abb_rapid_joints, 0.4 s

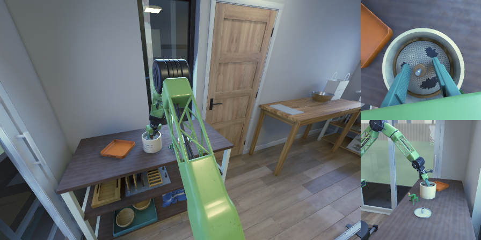R joints -1 41 97 28 21 -46, 986 57 969, 39 17 -90, 40 -92 0, 48. Torso joints 625. Camera 26 163 1578, 84 -31 -44, -35 -94 0
MoveAbsJ [-1.1,41.0,96.7,27.7,20.9,-46.4], vmax, fine, tool0;
g_MoveTo 47.7;
Set_torso [625.2];

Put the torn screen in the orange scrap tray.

g_MoveTo 0.1;
